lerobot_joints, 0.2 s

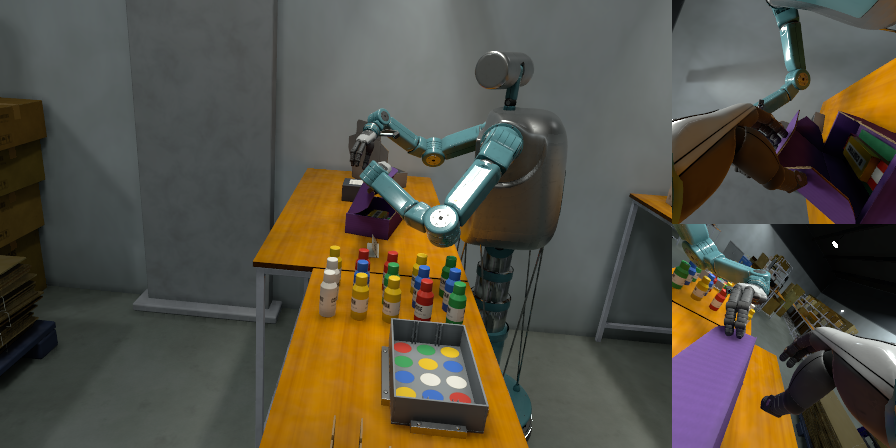R joints 62 11 -37 82 78 -74 -34, 525 29 236, 6 35 -94, 16 92 35, 61, tips 15 9 124, 21 85 126, 4 84 126. L joints 27 44 -22 112 111 -55 -84, 441 114 201, 43 -61 -67, 23 79 -57, 60, tips 15 -9 124, 21 -83 125, 4 -85 125. Torso joints 376. Base. Camera 19 1763 658, 30 -89 -34, -94 -34 6
{"right_j1.pos": 61.7, "right_j2.pos": 11.4, "right_j3.pos": -36.9, "right_j4.pos": 81.8, "right_j5.pos": 78.1, "right_j6.pos": -74.4, "right_j7.pos": -34.2, "right_grip.pos": 63, "right_thumb_x.pos": 15.0, "right_thumb_y.pos": 8.9, "right_thumb_z.pos": 124.1, "right_index_x.pos": 21.5, "right_index_y.pos": 84.7, "right_index_z.pos": 125.5, "right_middle_x.pos": 4.1, "right_middle_y.pos": 84.4, "right_middle_z.pos": 125.5, "left_j1.pos": 27.1, "left_j2.pos": 43.9, "left_j3.pos": -22.2, "left_j4.pos": 111.6, "left_j5.pos": 110.7, "left_j6.pos": -54.8, "left_j7.pos": -83.8, "left_grip.pos": 62, "left_thumb_x.pos": 14.8, "left_thumb_y.pos": -9.3, "left_thumb_z.pos": 124.3, "left_index_x.pos": 20.9, "left_index_y.pos": -83.5, "left_index_z.pos": 124.9, "left_middle_x.pos": 3.6, "left_middle_y.pos": -84.6, "left_middle_z.pos": 125.3, "t1.pos": 376.0, "forward.pos": 0.0, "left.pos": 0.0, "turn_left.pos": 0.0}

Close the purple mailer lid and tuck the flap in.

{"right_j1.pos": 60.5, "right_j2.pos": 6.0, "right_j3.pos": -40.4, "right_j4.pos": 78.5, "right_j5.pos": 73.3, "right_j6.pos": -69.8, "right_j7.pos": -33.9, "right_grip.pos": 63, "right_thumb_x.pos": 14.9, "right_thumb_y.pos": 8.9, "right_thumb_z.pos": 124.1, "right_index_x.pos": 21.5, "right_index_y.pos": 84.7, "right_index_z.pos": 125.5, "right_middle_x.pos": 4.2, "right_middle_y.pos": 84.2, "right_middle_z.pos": 125.5, "left_j1.pos": 27.3, "left_j2.pos": 43.9, "left_j3.pos": -22.7, "left_j4.pos": 111.5, "left_j5.pos": 109.8, "left_j6.pos": -54.8, "left_j7.pos": -83.9, "left_grip.pos": 59, "left_thumb_x.pos": 16.3, "left_thumb_y.pos": -10.0, "left_thumb_z.pos": 125.2, "left_index_x.pos": 22.0, "left_index_y.pos": -79.2, "left_index_z.pos": 125.0, "left_middle_x.pos": 3.7, "left_middle_y.pos": -84.4, "left_middle_z.pos": 125.3, "t1.pos": 375.8, "forward.pos": 0.1, "left.pos": 0.0, "turn_left.pos": 0.0}
